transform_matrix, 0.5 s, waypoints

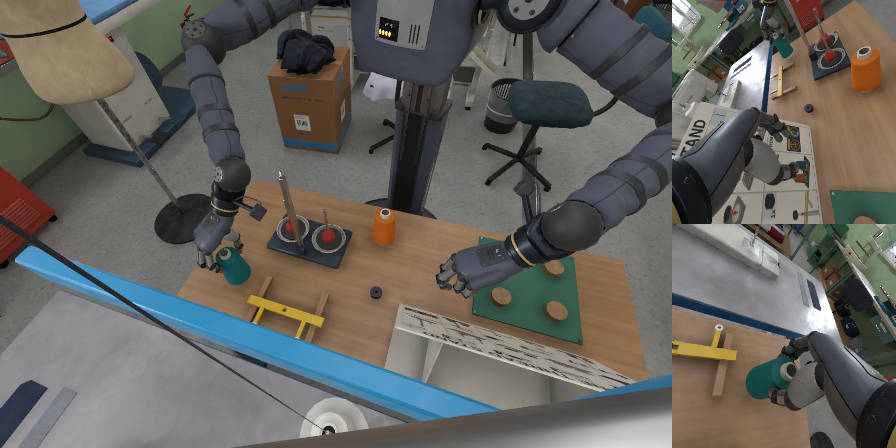R 651 -164 114, 0 0 -100, 98 -18 0, 44, tips 15 16 124, 24 75 126, 6 76 126, -10 41 59, -21 40 54. L 451 329 171, 0 0 -100, -58 82 0, 41, tips 15 -19 125, 24 -75 126, 6 -75 125, -10 -40 66, -21 -39 60. Base. Camera 804 303 758, -47 -37 -80, -55 83 -6
right matrix: 0.185 0.983 -0.001 0.651 0.983 -0.185 0.000 -0.164 -0.001 -0.001 -1.000 0.114; gripper: 0.044; thumb: 0.015 0.016 0.124; index: 0.024 0.075 0.126; middle: 0.006 0.076 0.126; ring: -0.010 0.041 0.059; little: -0.021 0.040 0.054
left matrix: -0.817 -0.576 -0.001 0.451 -0.576 0.817 0.004 0.329 -0.002 0.003 -1.000 0.171; gripper: 0.041; thumb: 0.015 -0.019 0.125; index: 0.024 -0.075 0.126; middle: 0.006 -0.075 0.125; ring: -0.010 -0.040 0.066; little: -0.021 -0.039 0.060
base: 0.000 0.000 0.000

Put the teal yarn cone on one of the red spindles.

right matrix: 0.174 0.985 -0.001 0.637 0.985 -0.174 -0.005 -0.161 -0.005 0.000 -1.000 0.244; gripper: 0.030; thumb: 0.016 0.034 0.121; index: 0.023 0.066 0.124; middle: 0.006 0.066 0.123; ring: -0.010 0.042 0.056; little: -0.021 0.041 0.052
left matrix: -0.821 -0.572 -0.007 0.451 -0.571 0.821 -0.008 0.330 0.010 -0.002 -1.000 0.171; gripper: 0.042; thumb: 0.015 -0.018 0.125; middle: 0.006 -0.076 0.126
